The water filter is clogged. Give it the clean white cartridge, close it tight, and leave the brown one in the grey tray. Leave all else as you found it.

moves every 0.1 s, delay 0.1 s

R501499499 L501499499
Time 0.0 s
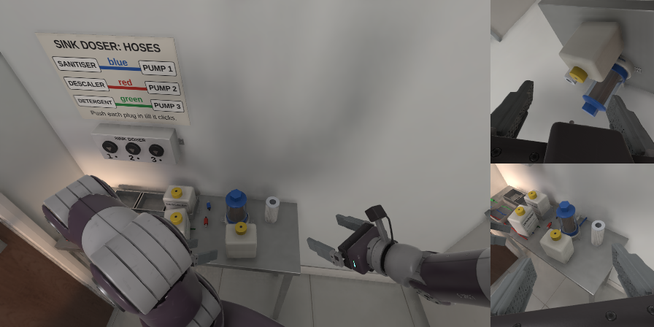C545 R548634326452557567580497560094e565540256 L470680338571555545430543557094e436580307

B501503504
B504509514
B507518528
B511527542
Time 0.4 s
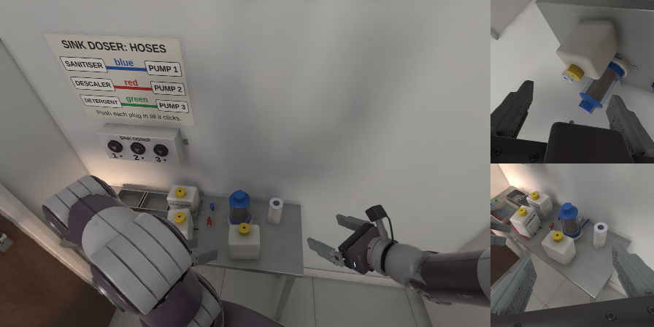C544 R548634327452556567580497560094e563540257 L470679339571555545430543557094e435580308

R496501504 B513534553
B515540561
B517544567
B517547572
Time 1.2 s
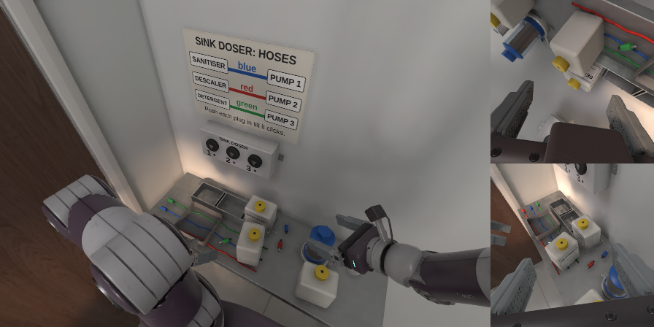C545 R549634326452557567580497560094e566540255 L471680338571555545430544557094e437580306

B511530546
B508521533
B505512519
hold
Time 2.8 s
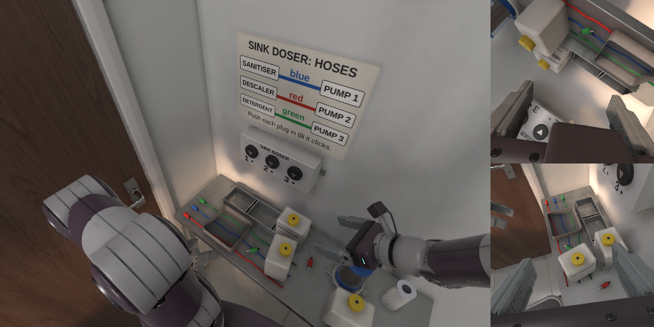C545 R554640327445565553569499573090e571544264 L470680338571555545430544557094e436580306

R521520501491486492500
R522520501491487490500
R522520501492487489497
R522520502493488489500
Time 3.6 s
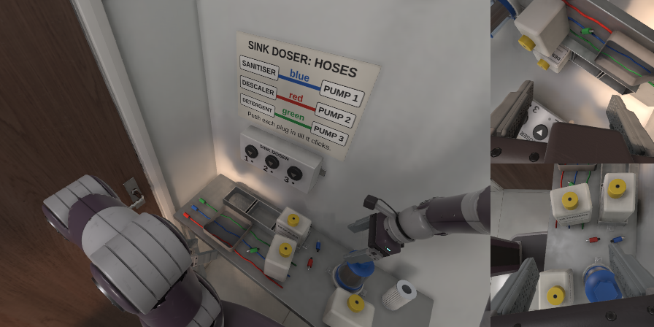C545 R574658329457589514537503593084e579554280 L470680338571555545430544557094e436580306

R523519503495490485500
R523518503496491484500
R524518504497492483497
R523517504498492483500
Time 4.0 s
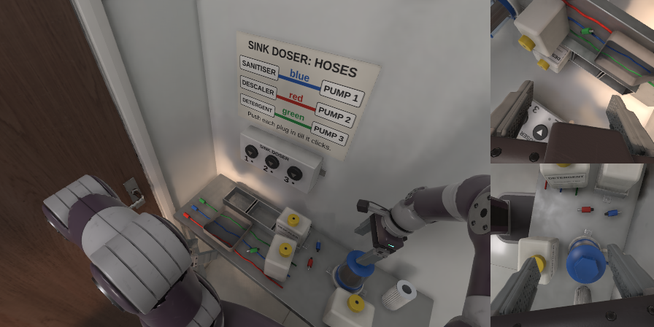C545 R584667331478597503524503597081e579559286 L470680338571555545430544557094e436580306

R522516503499492484500
R519514503499493486500
R515511502500494489500
R508505501500497494500
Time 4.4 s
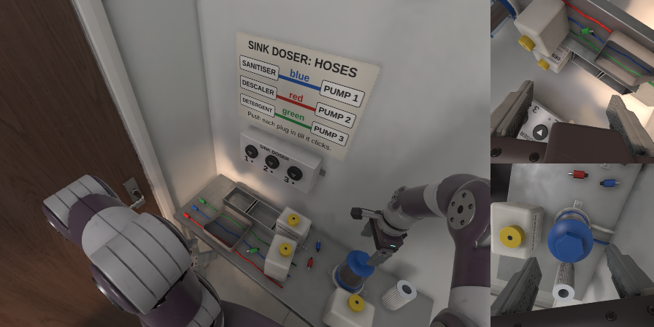C545 R593674333498600500513501599081e578564290 L470680338571555545430544557094e436580306

hold
R500499498501500499500
hold
hold
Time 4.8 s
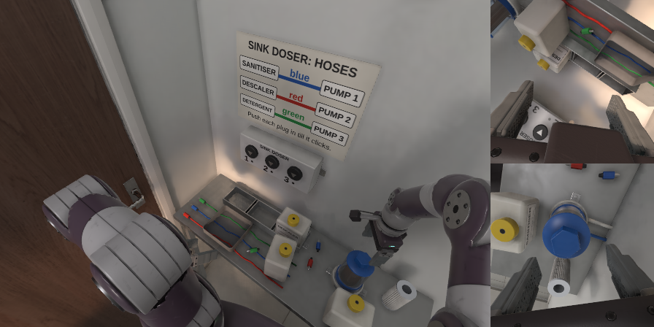C545 R594674333500600500513500599081e578564290 L470680338571555545430544557094e436580306

hold
hold
R500499498
R500498497
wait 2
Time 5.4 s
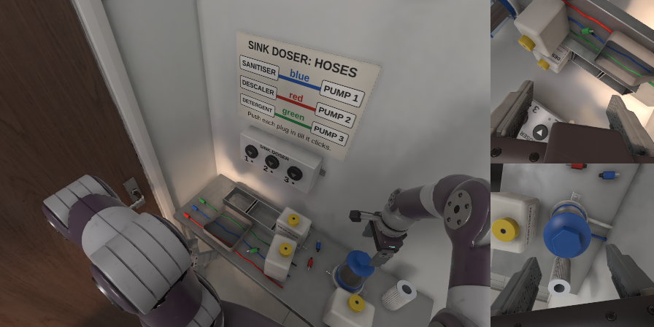C545 R594674333500600500513500599081e578563290 L470680338571555545430544557094e436580306

hold
R499510496499500500486
R498521494499500500479
R498526495
R499527496
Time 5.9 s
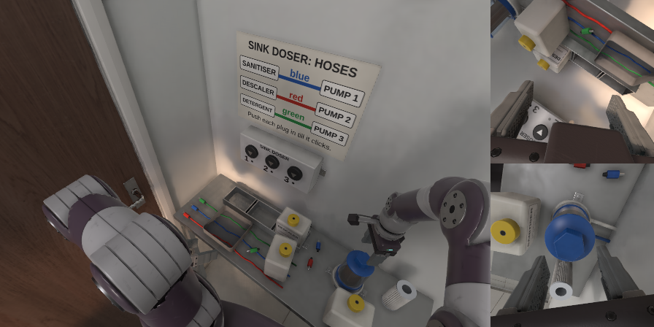C545 R593680332500600499513501599060e579568293 L470680338571555545430544557094e436580306

R500523497
R500517498
R500509498
R500502498501501500497
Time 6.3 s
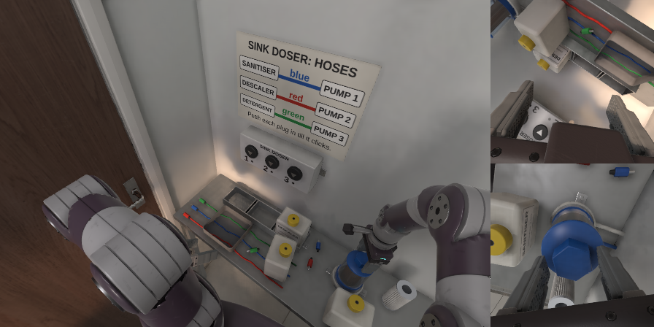C545 R593689331500600499513501599060e580573296 L470680338571555545430544557094e436580306

hold
R500499499500500500500
R500499499500500500460
R500499499500500500460
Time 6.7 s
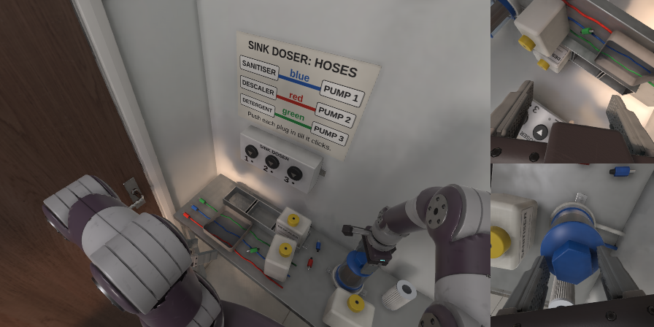C545 R593690331500600500514500599060e580573296 L470680338571555545430544557094e436580306

R500499499500500500460
R500500498500500500460
hold
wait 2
R500500498500492500500 L514498496496500499500
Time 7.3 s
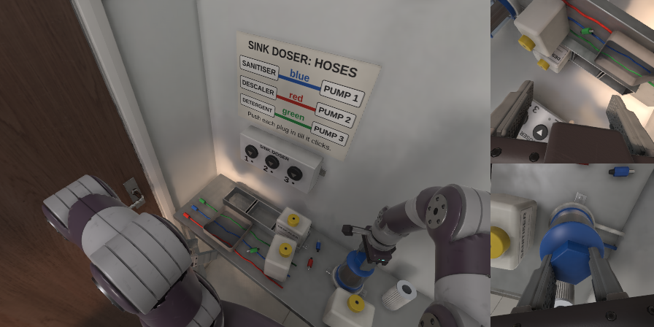C545 R593689331500600500514500599041e580573296 L470680338571555545430544557094e436580306

R500499498500483500500 L528498494492499499500
R500499498500473500500 L540497492490499498500
R500499498500465499500 L549496489488499498500
R500499498500457499500 L552495488486499498500
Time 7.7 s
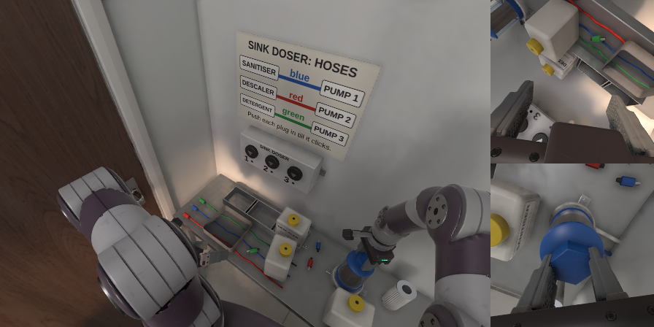C545 R593689331500600500484500599041e580573296 L484679336571559538431552550094e447576311

R501499497500452499500 L552495488486498498500
R501499497500450499500e500500499 L552495488486497499500e547489513
R501499497500450499500e500500498 L552495487487498500500e550489513
R501499497500450499500 L553496487487498500500
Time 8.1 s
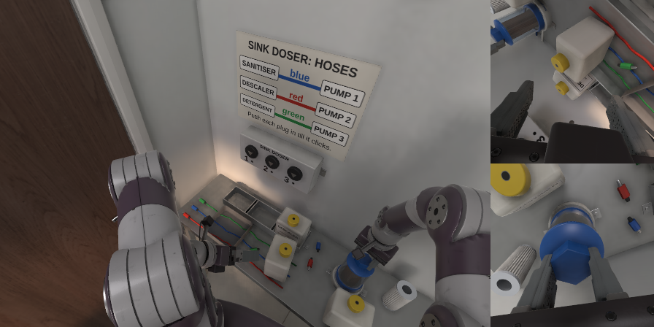C545 R593689331499600500422500563041e580573295 L506678331571566527430562535094e468571316

R501499497500450499500 L553496487487497500500
R501499497500450498500 L553495487487497501500
R501499497501450498500 L553494487488497501500
R502499496500449499500 L552494487488496502500
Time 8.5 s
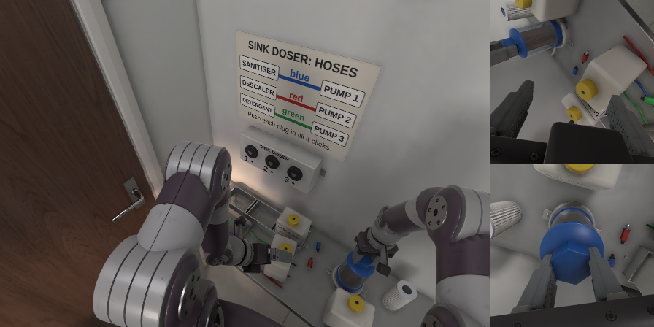C545 R592689331499600500400499491041e579573295 L529677326568572516427565518094e490566312

R502499497500449499500 L551495488488496502500
R502499497500450498500 L544496489490497502500
R502499497500450498500 L534496492490495501500
R503499497501450498500 L519497495481481499500
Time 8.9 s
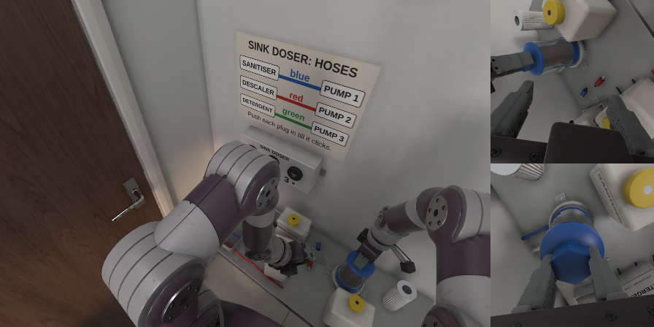C545 R592689331499600500435499424041e579573295 L548676322564576508423564503094e503564308

R503499497501450498500 L507499497471467497500
R503499497501450498500 L502501499467461496500
R503498498501450498500 L502501499466459496500
R503498498501450498500 L502500498465459496500
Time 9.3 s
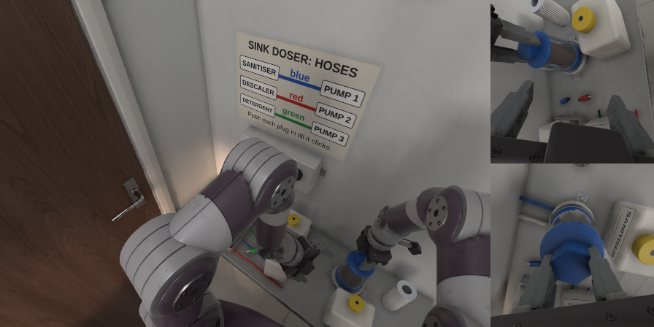C545 R592689331499600499506499400041e580573295 L552676322564577506441554440094e507563310

R503497498502450498500 L502500498465459496500
R503497498502450499500 L502501499466459496500
R503497499502453499500 L502501499468462497500
R503496499502471499500 L501500498480477498500
